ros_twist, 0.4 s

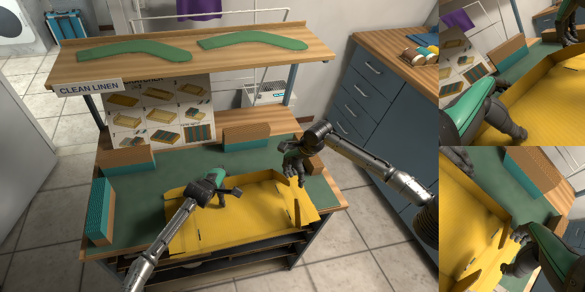R 610 -189 938, -46 -5 -89, 88 10 -46, 60, tips 15 10 124, 21 84 125, 4 84 126, -12 85 121, -28 87 110. L 645 45 896, 7 -28 -96, -94 31 -16, 96, tips 15 12 122, 21 -105 124, 4 -106 125, -12 -107 121, -28 -104 103. Base. Camera 183 163 1643, 66 -14 -74, -20 -98 1

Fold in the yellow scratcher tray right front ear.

right_twist: {linear: {x: -0.015, y: 0.130, z: 0.006}, angular: {x: 0.00, y: 0.00, z: 0.00}}
right_gripper: {position: 0.059}
right_thumb: {thumb_x: 0.000, thumb_y: 0.000, thumb_z: 0.000}
right_index: {index_x: 0.000, index_y: 0.000, index_z: 0.000}
right_middle: {middle_x: 0.000, middle_y: 0.000, middle_z: 0.000}
right_ring: {ring_x: 0.000, ring_y: 0.000, ring_z: 0.000}
right_little: {little_x: 0.000, little_y: 0.000, little_z: 0.000}
left_twist: {linear: {x: 0.000, y: 0.000, z: 0.000}, angular: {x: 0.00, y: 0.00, z: 0.00}}
left_gripper: {position: 0.096}
left_thumb: {thumb_x: 0.000, thumb_y: 0.000, thumb_z: 0.000}
left_index: {index_x: 0.000, index_y: 0.000, index_z: 0.000}
left_middle: {middle_x: 0.000, middle_y: 0.000, middle_z: 0.000}
left_ring: {ring_x: 0.000, ring_y: 0.000, ring_z: 0.000}
left_little: {little_x: 0.000, little_y: 0.000, little_z: 0.000}
cmd_vel: {linear: {x: 0.000, y: 0.000}, angular: {z: 0.000}}
